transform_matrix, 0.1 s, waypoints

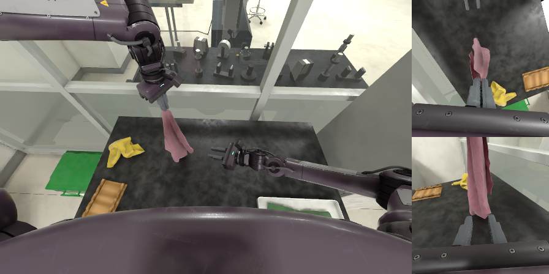R 441 -29 979, 35 86 -37, 93 -37 0, 28. L 512 149 1208, 0 0 -100, -82 57 0, 2. Base. Head 0 58. Camera 126 -1 1622, 53 0 -85, 0 -100 0
right matrix: 0.137 0.928 0.346 0.441 0.348 -0.372 0.860 -0.029 0.927 0.003 -0.374 0.979; gripper: 0.028
left matrix: -0.569 -0.822 -0.004 0.512 -0.822 0.569 0.000 0.149 0.002 0.003 -1.000 1.208; gripper: 0.002
base: 0.000 0.000 0.000
head: 0.000 1.011

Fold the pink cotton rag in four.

right matrix: 0.140 0.925 0.352 0.440 0.351 -0.379 0.856 -0.029 0.926 0.003 -0.378 0.979
left matrix: -0.741 -0.671 -0.006 0.512 -0.671 0.741 0.002 0.148 0.003 0.006 -1.000 1.213; gripper: 0.001
head: 0.006 1.013
